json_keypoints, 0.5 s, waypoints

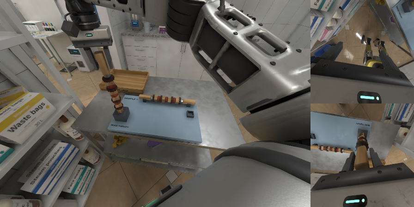R 540 -23 356, 0 0 -100, 24 97 0, 42. L 299 271 421, 0 0 -100, 0 -100 0, 110. Head -26 47. Camera 112 -35 545, 62 -30 -73, -44 -90 0
{"right": {"points": [540.0, -23.0, 476.2, 532.7, -53.8, 356.3, 547.5, 6.9, 356.1]}, "left": {"points": [298.9, 271.3, 541.2, 298.9, 206.3, 421.2, 298.9, 336.3, 421.3]}, "head": [-0.456, 0.812]}

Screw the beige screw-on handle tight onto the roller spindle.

{"right": {"points": [540.0, -23.0, 476.2, 535.8, -40.5, 356.2, 544.5, -6.2, 356.2]}, "left": {"points": [298.9, 271.2, 541.3, 298.9, 206.3, 421.3, 298.9, 336.3, 421.3]}}
